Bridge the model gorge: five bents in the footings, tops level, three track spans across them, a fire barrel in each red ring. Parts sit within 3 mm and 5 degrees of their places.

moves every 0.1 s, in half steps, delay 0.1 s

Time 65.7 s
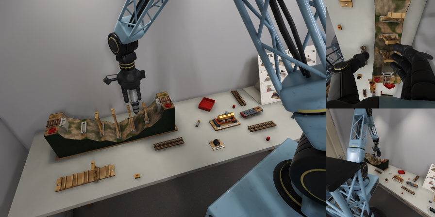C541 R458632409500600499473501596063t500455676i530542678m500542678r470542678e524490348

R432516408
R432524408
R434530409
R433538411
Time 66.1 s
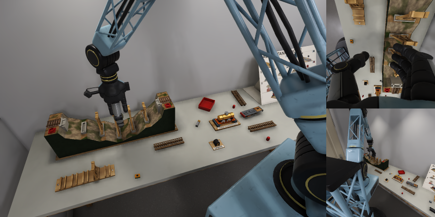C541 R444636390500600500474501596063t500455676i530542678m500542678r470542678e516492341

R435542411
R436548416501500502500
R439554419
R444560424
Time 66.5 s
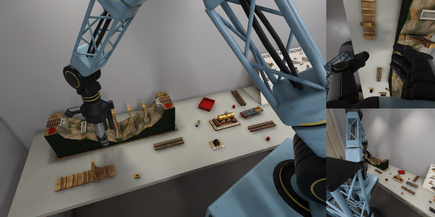C541 R431645373500600500474500596063t500455676i530542678m500542678r470542678e505498335

R450564432
R460566446
R469564459
R482558471
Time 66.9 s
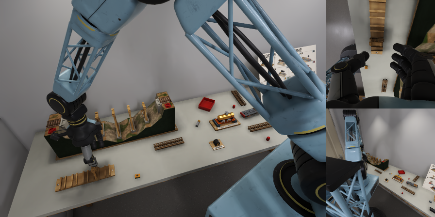C541 R421658360500600500474500596063t500455676i530542678m500542678r470542678e495506331

R489550482
R494538492
R496528499
R500516500
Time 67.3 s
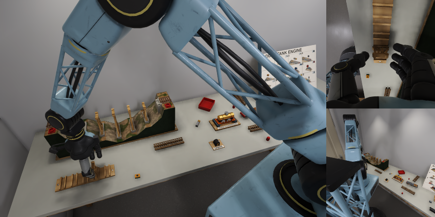C541 R419668357500600500474500596063t500455676i530542678m500542678r470542678e490511331

hold
hold
hold
hold
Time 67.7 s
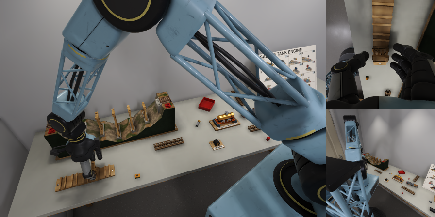C541 R419669357500600500474500596063t500455676i530542678m500542678r470542678e490512331

R504500501
R506502500
R504502501502500499500
R502500501
R500500500500500500500
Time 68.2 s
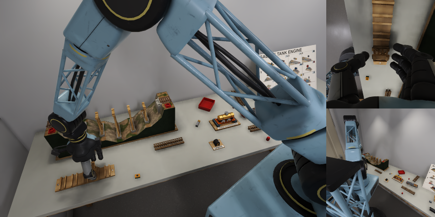C541 R419669357500600501473499596063t500455676i530542678m500542678r470542678e490512330

hold
hold
Rt500504501m500498501
Rt500506500m500494499
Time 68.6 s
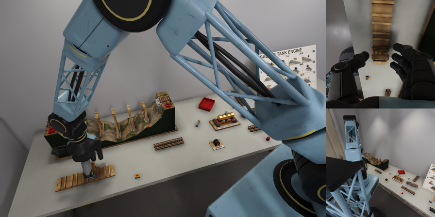C541 R419669357500600501474499596063t500456676i530542678m500542678r470542678e490512331

Rt500506500
Rt500507500m500494499
Rt500506500m500494499
Rt500506500m500495499
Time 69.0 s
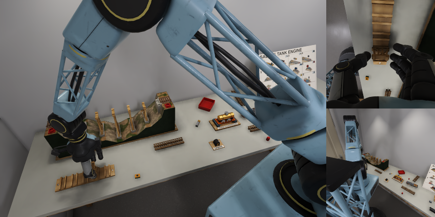C541 R419669357500600501474499596050t500463676i530542678m500536677r470542678e490512331

Rt500506500m500495499
Rt500506500m500495499
Rm500494499
hold
hold
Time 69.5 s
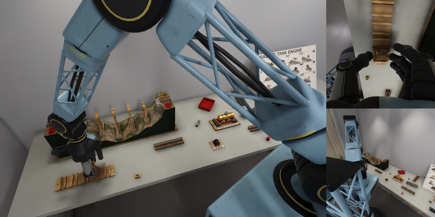C541 R419669357500600501474499596044t500467677i530542678m500534677r470542678e490512331

R500480500
R500462500
R499442502
R500434506
R492418519
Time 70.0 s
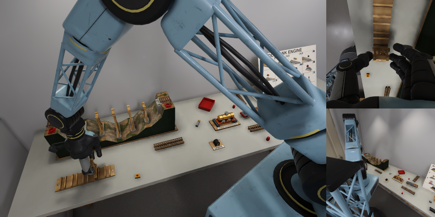C541 R419661357499600501474499596044t500467677i530542678m500534677r470542678e495506329

R486408531
R478412552
R470426570
R462448584
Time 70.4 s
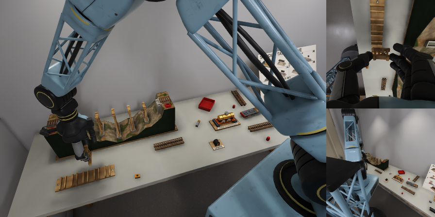C541 R416644365499600501474499596044t500467677i530542678m500534677r470542678e500502331

R457462593
R456478597
R455486599
R456498602
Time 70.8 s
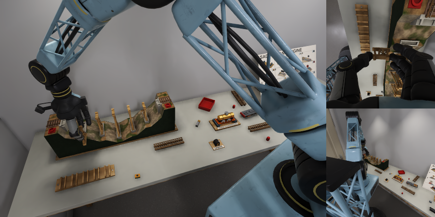C541 R407637383500600500474500596044t500467677i530542678m500534677r470542678e496509341

R455504599
R460510590
R468512572499502502500
R483512543
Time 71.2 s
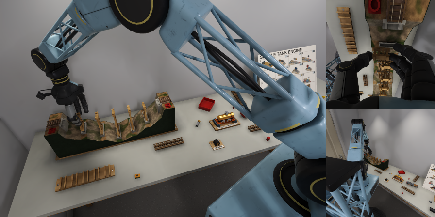C541 R399638402501600500474500596044t500467677i530542678m500534677r470542678e490522351

R493512517
hold
R501502498
hold
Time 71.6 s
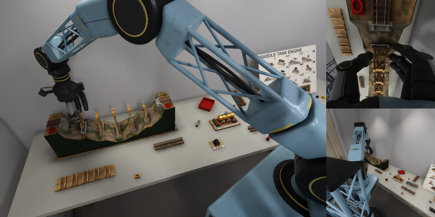C541 R397640406500600500474500597044t500467677i530542678m500534677r470542678e489524352

hold
hold
R501510496498498499500
R500520492496496499500
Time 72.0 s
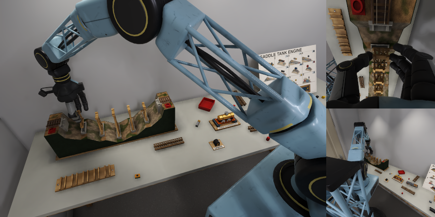C541 R397640406500600500474500597044t500467677i530542678m500534677r470542678e489525352

R500528494
R499526498
R500522500
R502516501
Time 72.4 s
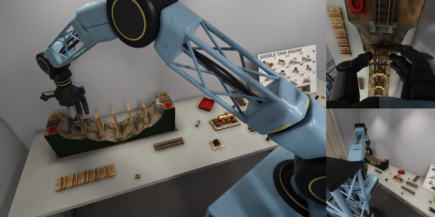C541 R397645405500600498473502596044t500467677i530542678m500534677r470542678e488527353

hold
R501502498
hold
R500500500
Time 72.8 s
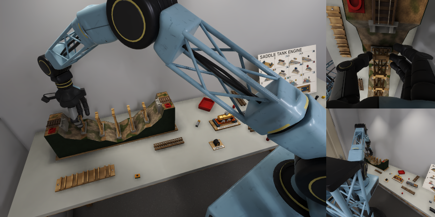C541 R397646405500600498473502596044t500467677i530542678m500534677r470542678e488528353

hold
hold
Rt500494500m500504500
hold
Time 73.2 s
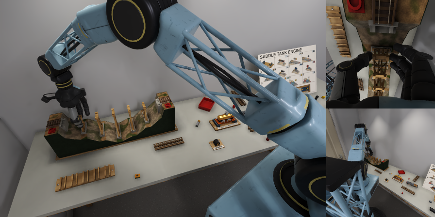C541 R397646405500600498473502596045t500466677i530542678m500534677r470542678e488528353

Rt500493500m500505500
Rt500494500m500505501
Rt500495499m500505500
Rt500495499m500504500
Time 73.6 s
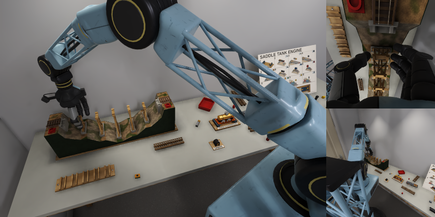C541 R397646405500600498473502596059t500459677i530542678m500540678r470542678e488528353

Rm500502500
hold
hold
hold
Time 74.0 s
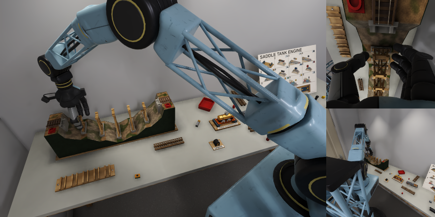C541 R397646405500600498473502596064t500455676i530542678m500542678r470542678e488528353

hold
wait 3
R500482500t500503500i500498500m500498500r500498500
R504462501t500505500i500495500m500495500r500495500
R519444506500496500500t500505500
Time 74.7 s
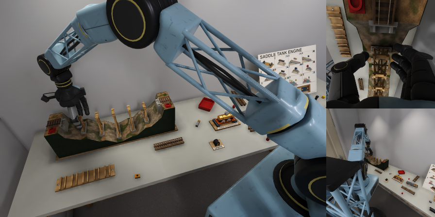C541 R397643405500600498473502596061t500457676i530540678m500541678r470540678e489526353

R540440512500492500500t500504500m500496500
R568444525500488500500t500504499m500499500
R593454533500484500500t500502500m500499500
R607468539500480500500m500499500
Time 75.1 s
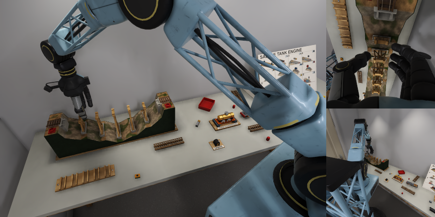C541 R410632409500600499465501594053t500461676i530537678m500538678r470537678e498514354

R611478540500478500500
R611486540498478499500
R613490541499480498500
R613494541501480498500
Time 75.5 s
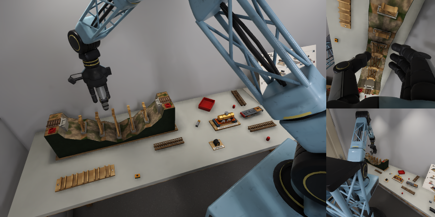C541 R432629417500600499451501587052t500461676i530537678m500537678r470537678e513503357

R613496541501480498500
R611500540500478500500
R612502543500478500500
R613504541500480500500
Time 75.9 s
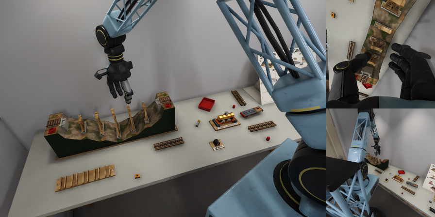C541 R455629426500600499439501579052t500461676i530537678m500537678r470537678e526495360

R611504540501480498500
R611504540501480498500
R611506540500480500500
R613508541500480500500
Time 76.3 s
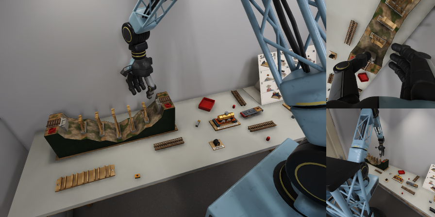C541 R477630434500600500428500570052t500461676i530537678m500537678r470537678e538491364

R613508541499478498500
R610508542501478498500
R611510540500480500500
R614512539500480500500
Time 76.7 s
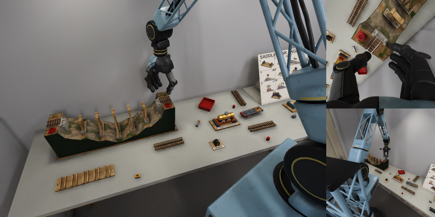C541 R500632442500600500418501558052t500461676i530537678m500537678r470537678e549489367

R611512540500480500500
R609514542500478500500
R611514540500480500500
R613514541501480498500
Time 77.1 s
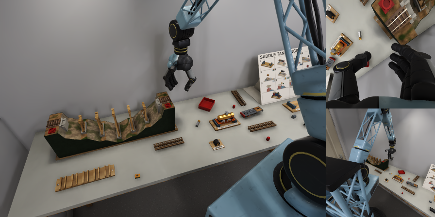C541 R523635450500600499411500545052t500461676i530537678m500537678r470537678e561489372

R611514540501480498500
R609516540500480500500
R611518540500480500500
R613518541502478501500
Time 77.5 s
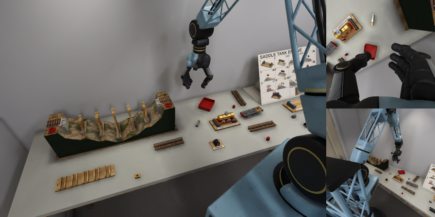C541 R545638458500600499405501532052t500461676i530537678m500537678r470537678e572491377

R610518542502478501500
R611520540502480501500
R609522540500480500500
R609522540501480498500
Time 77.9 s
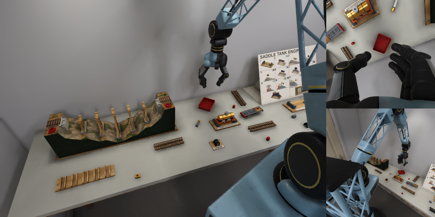C541 R568642466500600500401500517052t500461676i530537678m500537678r470537678e584494383

R609522542501480498500
R609526540502480501500
R609528540502480501500
R611530540502480501500
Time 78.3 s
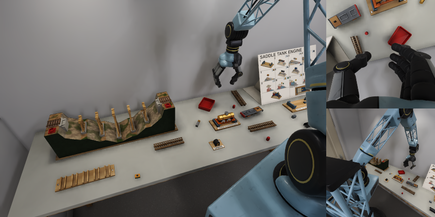C541 R590647474500600500400500503052t500461676i530537678m500537678r470537678e597500388

R609534540500480500500
R602538537500482500500
R585538530502484499500
R547534517
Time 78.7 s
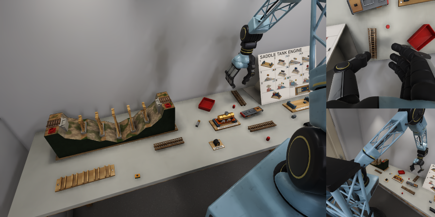C541 R611655482500600499401500490052t500461676i530537678m500537678r470537678e610509394

R515528505
R498516501
R498506499
R500498500500500500500
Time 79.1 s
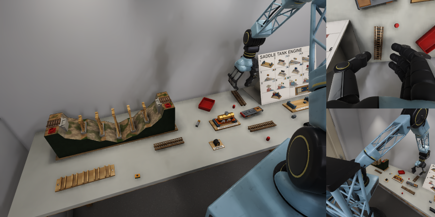C541 R613658483500600500401500488052t500461676i530537678m500537678r470537678e611512396

hold
hold
R504518501
R508540502
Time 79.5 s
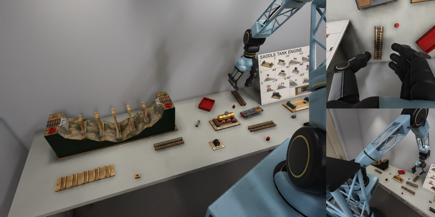C541 R613659483500600500401500488052t500461676i530537678m500537678r470537678e611512396

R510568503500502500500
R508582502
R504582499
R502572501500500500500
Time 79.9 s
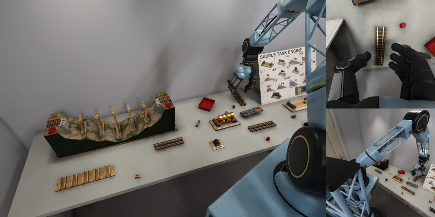C541 R615674483500600500401500489052t500461676i530537678m500537678r470537678e613521403

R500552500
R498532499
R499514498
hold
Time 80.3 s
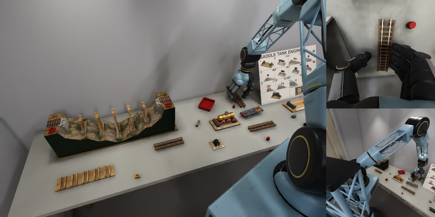C541 R615681483500600500401500489052t500461676i530537678m500537678r470537678e613526406

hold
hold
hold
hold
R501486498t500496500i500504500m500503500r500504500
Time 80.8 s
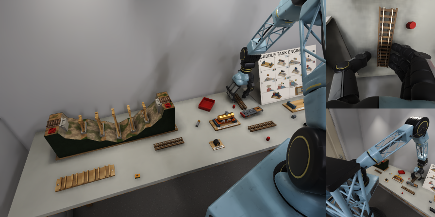C541 R614681483500600500401500489052t500461676i530537678m500537678r470537678e613526406

R501466498t500491500i500508500m500507500r500508500
R499436498t500489500i500511500m500510500r500511500
R494420492t500488500i500511500m500511500r500511500
R488408486t500489500i500511500m500512500r500511500
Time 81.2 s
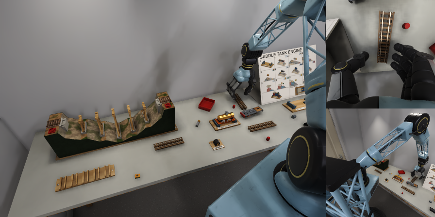C541 R614671482500600500401500489071t500452676i530547678m500546678r470547678e613519401

R482410478498502499500t500490500i500510500m500511500r500510500
R478444470m500507500
R474492469
R479544473
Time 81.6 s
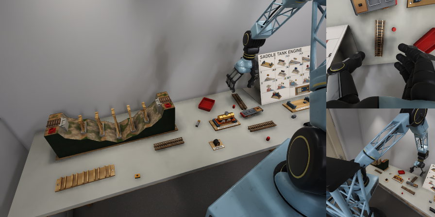C541 R610660477500600500401500490090t500443676i530556678m500556678r470556678e610509394

R483570480500502500500
R490578486t500499500
R492570491
R497558495
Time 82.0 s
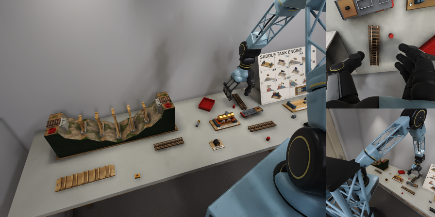C541 R607674474500600500400500491091t500442676i530556678m500556678r470556678e609516400

R499546498
R498534499
R500524500
R501514498500500500500
